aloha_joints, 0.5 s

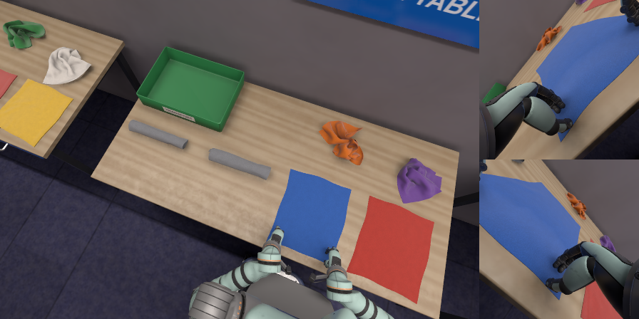R joints 21 32 -58 137 38 -126 112, 312 -93 13, 0 0 -100, 100 0 0, 21, tips 12 22 104, 18 56 105, 4 57 105. L joints -6 13 -37 139 16 -110 68, 303 117 13, 1 0 -100, -100 0 -1, 21, tips 13 -23 104, 18 -57 105, 4 -56 105. Torso joints 244. Base. Camera 186 225 1122, 31 13 -94, 39 -92 0
[-0.102, 0.219, -0.647, 2.432, 0.277, -1.926, 1.184, 0.27, 0.013, -0.023, 0.104, 0.018, -0.057, 0.105, 0.004, -0.056, 0.105, 0.367, 0.554, -1.007, 2.391, 0.664, -2.204, 1.950, 0.27, 0.012, 0.022, 0.104, 0.018, 0.056, 0.105, 0.004, 0.057, 0.105, 0.244, 0.000, 0.000, 0.000]

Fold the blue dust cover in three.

[-0.090, 0.218, -0.637, 2.415, 0.283, -1.917, 1.181, 0.00, 0.013, -0.029, 0.104, 0.018, -0.048, 0.105, 0.004, -0.047, 0.105, 0.379, 0.558, -1.001, 2.374, 0.668, -2.183, 1.940, 0.05, 0.013, 0.030, 0.105, 0.018, 0.045, 0.106, 0.004, 0.047, 0.105, 0.244, 0.000, 0.000, 0.000]
